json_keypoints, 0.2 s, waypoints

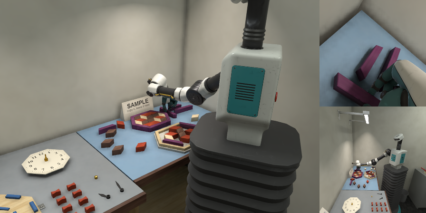R 461 -562 30, 4 8 -100, -47 -88 -9, 7, tips 15 30 124, 16 61 125, 6 44 73, -10 40 64, -21 39 58. Base. Camera -64 926 730, 33 -86 -39, -93 -37 2
{"arm": {"points": [456.3, -571.5, 149.6, 467.3, -550.3, 31.2, 454.7, -573.6, 28.9], "thumb": [15.2, 30.4, 124.1], "index": [15.8, 60.6, 125.3], "middle": [6.2, 43.5, 72.5], "ring": [-9.7, 40.2, 64.2], "little": [-21.4, 39.0, 57.6]}, "base": [0.0, 0.0, 0.000]}

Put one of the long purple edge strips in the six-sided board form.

{"arm": {"points": [456.8, -571.6, 158.3, 466.3, -553.2, 39.7, 456.8, -570.7, 37.9], "thumb": [16.1, 42.1, 121.1], "index": [17.6, 50.4, 122.5], "middle": [6.2, 43.5, 69.6], "ring": [-9.7, 40.2, 61.2], "little": [-20.7, 39.0, 56.3]}, "base": [0.1, 0.0, 0.000]}
